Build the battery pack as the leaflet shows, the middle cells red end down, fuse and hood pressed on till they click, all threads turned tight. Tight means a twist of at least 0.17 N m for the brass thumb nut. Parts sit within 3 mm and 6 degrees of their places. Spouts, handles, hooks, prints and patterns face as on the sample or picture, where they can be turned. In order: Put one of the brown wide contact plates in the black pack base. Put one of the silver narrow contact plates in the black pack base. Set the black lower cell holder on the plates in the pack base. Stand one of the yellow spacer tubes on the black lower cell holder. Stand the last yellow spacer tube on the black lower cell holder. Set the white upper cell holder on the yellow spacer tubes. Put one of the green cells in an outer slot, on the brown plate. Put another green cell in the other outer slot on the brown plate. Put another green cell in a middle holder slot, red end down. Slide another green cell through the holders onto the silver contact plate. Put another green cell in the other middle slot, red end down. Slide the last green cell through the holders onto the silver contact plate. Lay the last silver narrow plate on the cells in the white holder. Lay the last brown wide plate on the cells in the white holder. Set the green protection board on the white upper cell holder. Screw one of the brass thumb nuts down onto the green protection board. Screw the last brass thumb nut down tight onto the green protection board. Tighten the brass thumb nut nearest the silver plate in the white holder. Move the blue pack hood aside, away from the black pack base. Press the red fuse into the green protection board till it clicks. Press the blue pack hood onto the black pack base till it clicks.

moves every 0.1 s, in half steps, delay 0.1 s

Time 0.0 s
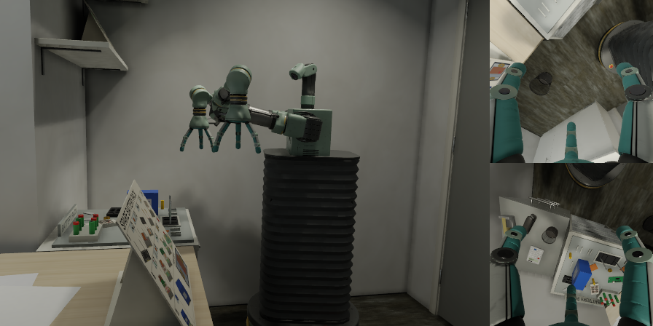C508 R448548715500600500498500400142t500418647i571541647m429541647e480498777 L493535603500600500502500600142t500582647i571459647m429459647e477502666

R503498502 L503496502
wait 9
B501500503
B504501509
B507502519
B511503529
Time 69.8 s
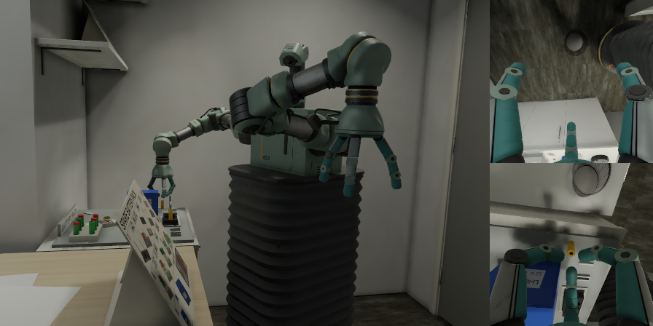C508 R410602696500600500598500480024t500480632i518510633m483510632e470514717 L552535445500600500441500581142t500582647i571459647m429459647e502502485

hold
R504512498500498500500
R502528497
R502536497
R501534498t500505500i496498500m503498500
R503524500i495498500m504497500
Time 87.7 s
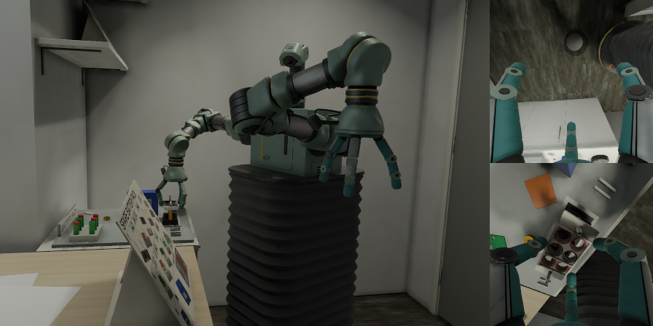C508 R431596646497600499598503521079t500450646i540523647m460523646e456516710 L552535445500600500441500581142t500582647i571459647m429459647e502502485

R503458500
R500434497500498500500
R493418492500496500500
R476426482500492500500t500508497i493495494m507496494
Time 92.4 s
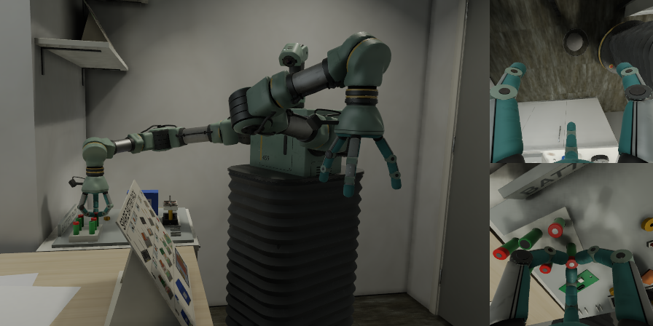C508 R368600606500600500566500575013t500486631i513507631m487508632e417534656 L552535445500600500441500581142t500582647i571459647m429459647e502502485

R520446510500498500500
R537442520500496500500
R570448540500492500500
R598454556500488500500
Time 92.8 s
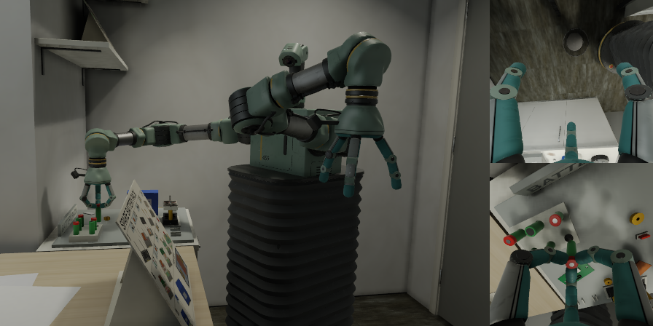C508 R371592608499600500565500576013t500486631i513507631m487508632e418530660 L552535445500600500441500581142t500582647i571459647m429459647e502502485

R623462569498486499500
R636464576498484499500
R643466579500484497500
R645466580501484498500
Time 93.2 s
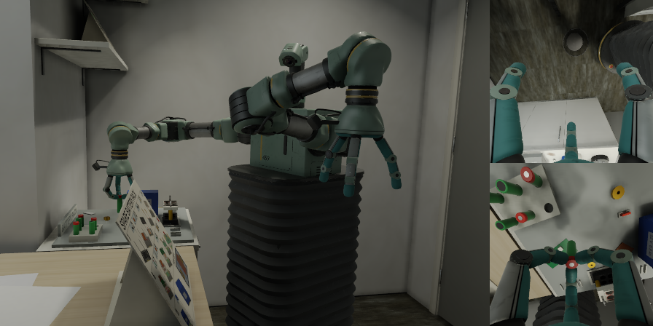C508 R389586618499600500559501581013t500486631i513507631m487508632e425526676 L552535445500600500441500581142t500582647i571459647m429459647e502502485

R643466579501484498500
R642468578501484498500
R631470572501486498500
R615476563501488498500
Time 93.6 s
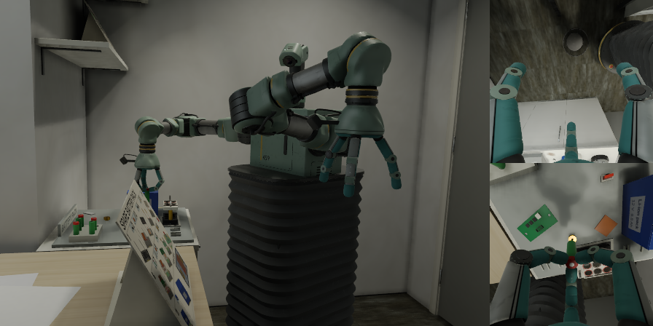C508 R411582630499600500552500585013t500486631i513507631m487508632e437522694 L552535445500600500441500581142t500582647i571459647m429459647e502502485

R587490547500490497500
R563506532
R537514517
R518514509
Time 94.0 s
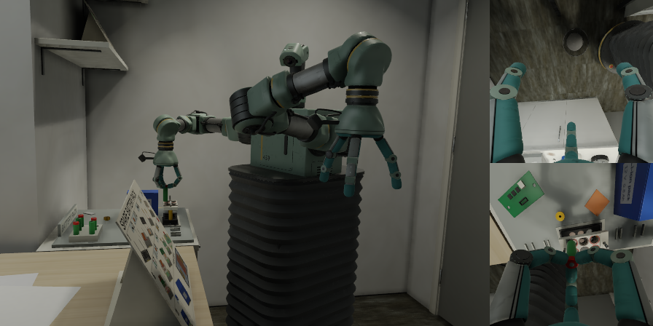C508 R425581638500600500547500588013t500486631i513507631m487508632e447519704 L552535445500600500441500581142t500582647i571459647m429459647e502502485

R506510502
hold
R502502501
hold
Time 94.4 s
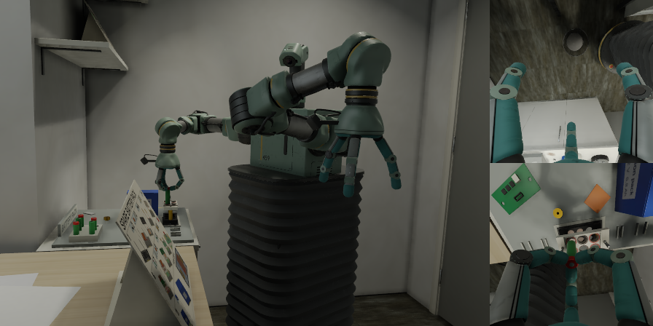C508 R426583639501600500547500588013t500486631i513507631m487508632e449519705 L552535445500600500441500581142t500582647i571459647m429459647e502502485

hold
R503498500
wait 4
R503498500500500503500
R501502498
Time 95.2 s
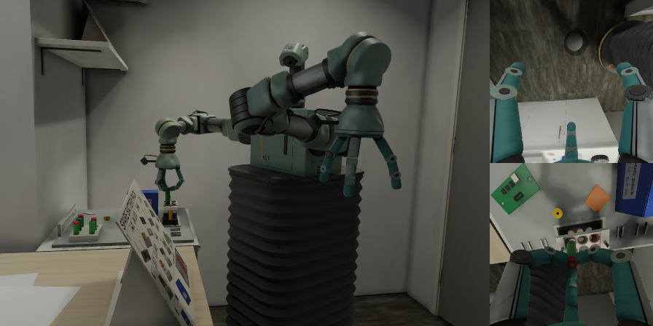C508 R426583639500600500547500588013t500486631i513507631m487508632e449519705 L552535445500600500441500581142t500582647i571459647m429459647e502502485

R501504498
R503506500502500501500
R503506500
R503508500
